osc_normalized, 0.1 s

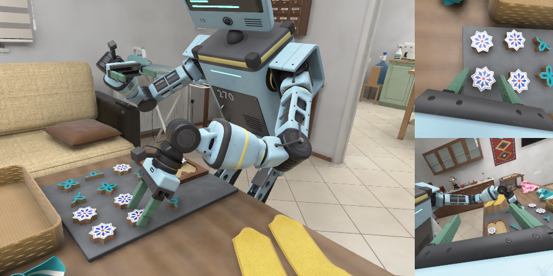R 506 -79 283, -8 99 -7, 100 7 -6, 110. L 714 297 35, 51 -10 -85, -19 -98 0, 65. Base. Camera 975 820 442, -62 -70 -35, -76 65 6

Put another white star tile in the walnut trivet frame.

[0.000, 0.000, 0.000, 0.000, 0.000, 0.000, -1.00, 0.000, 0.002, -0.001, 0.000, 0.000, 0.000, 0.04, 0.000, 0.000, 0.000]
